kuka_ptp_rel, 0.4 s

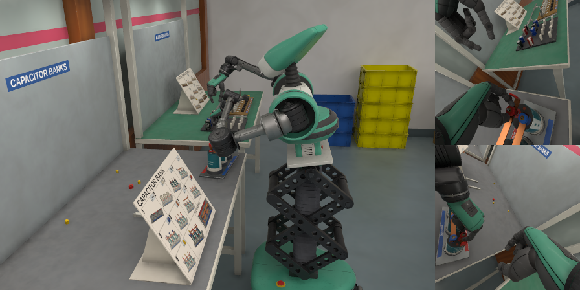R joints 60 81 -26 118 100 -77 -4, 448 -278 282, 1 1 -100, 76 64 2, 17, tips 15 25 124, 15 69 126, 6 44 74, -10 40 66, -21 39 59. L joints 76 9 -71 110 46 -85 45, 399 -156 159, -1 -1 -100, -71 71 0, 0, tips 3 -39 124, 26 -60 125, 7 -44 70, -9 -41 62, -22 -40 56. Torso joints 213. Base. Camera 85 1673 784, 17 -92 -36, -98 -17 -3

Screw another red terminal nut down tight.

R: PTP_REL {A1 -0.17, A2 0.32, A3 0.07, A4 0.03, A5 0.26, A6 0.24, A7 -0.17}
R: GRIP(16.9)
L: PTP_REL {A1 0.04, A2 -0.14, A3 -0.05, A4 -0.07, A5 -0.05, A6 -0.06, A7 0.06}
L: GRIP(6.9)
L: SET_thumb({thumb_x -2.6, thumb_y 13.0, thumb_z 1.3})
L: SET_index({index_x 1.5, index_y -12.7, index_z 2.0})
